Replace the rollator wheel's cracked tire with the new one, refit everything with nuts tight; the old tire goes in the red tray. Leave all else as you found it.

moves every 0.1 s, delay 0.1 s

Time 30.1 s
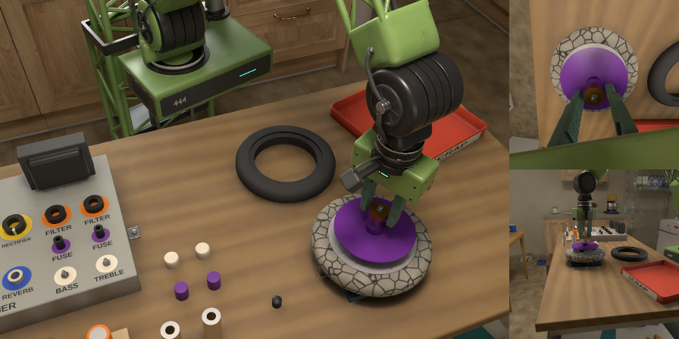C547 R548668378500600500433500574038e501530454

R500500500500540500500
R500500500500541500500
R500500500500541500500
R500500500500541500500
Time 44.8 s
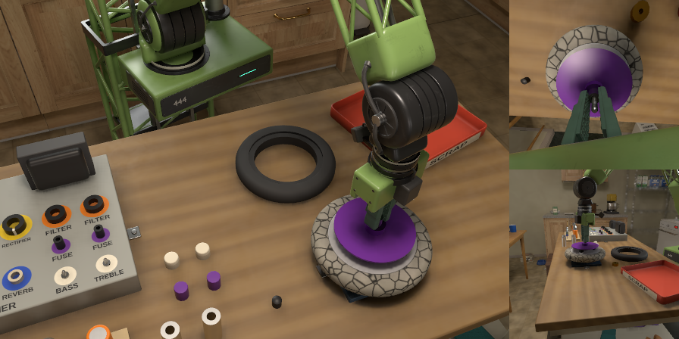C547 R548670378500600500577500563016e501531453

R502467501500501500500
R508476509500506500500
R517493517500511500500
R525509524500516501500
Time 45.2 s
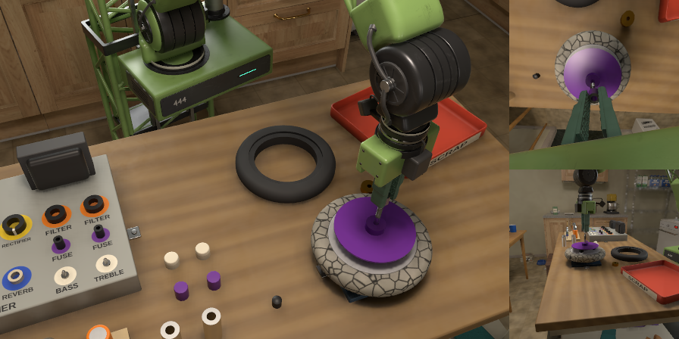C547 R550659381500600500581500559016e500527459

R529519528500520500500
R530527529500522500500
R528531528500522500500
R526534526501522499500
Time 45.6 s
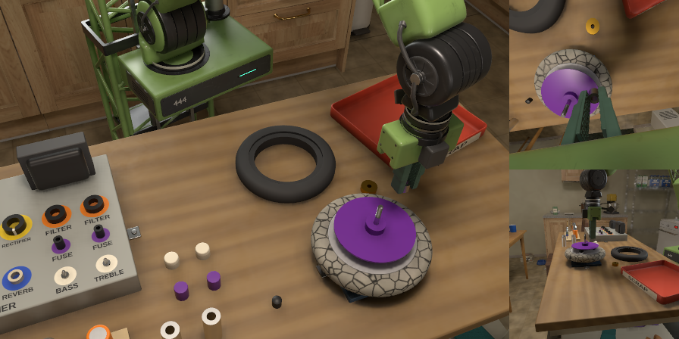C547 R563668393500600500595501532016e510530462

R524536524500522499500
R521539521500522500500
R518540518500522500500
R512536511500522500500
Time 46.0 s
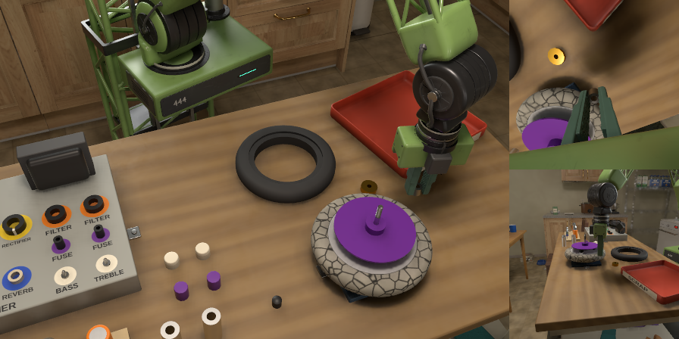C547 R573685403500600500600500499016e522536459

R506529506500521499500
R502520502500516499500
R500512501500510500500
R500506501500505500500
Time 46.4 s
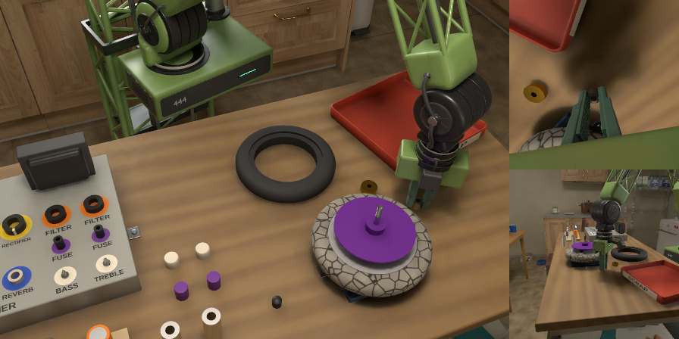C547 R575696405500600500596500472016e526541456

R500504500500502500514
hold
hold
hold
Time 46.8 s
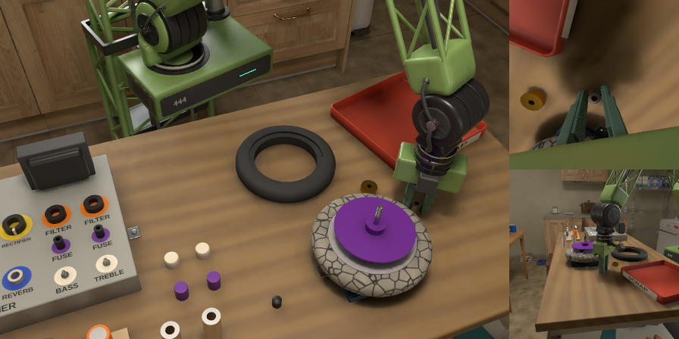C547 R575697405500600500595500469030e527542456

hold
hold
R500485500
R499469499500501500514
R495456496500509500500
